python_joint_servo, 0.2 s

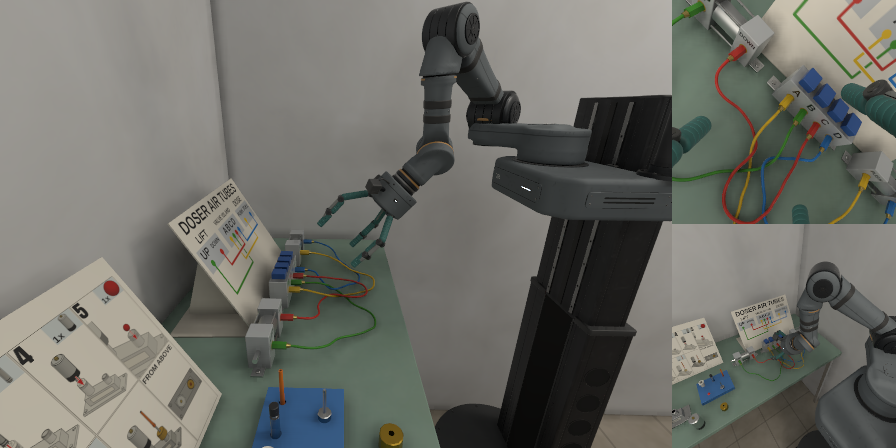R joints 54 -97 52 135 52 -56 114, 542 59 165, 68 3 -73, 73 -3 68, 128. Torso joints 967. Base. Camera 540 780 477, 2 -94 -34, -100 -2 1
arm.servo_j([0.934, -1.688, 0.899, 2.352, 0.900, -0.981, 1.990])
arm.gripper.move(0.128)
torso.move(0.967)
base.move(0.000, 0.000, 0.000)

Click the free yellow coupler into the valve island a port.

finish()
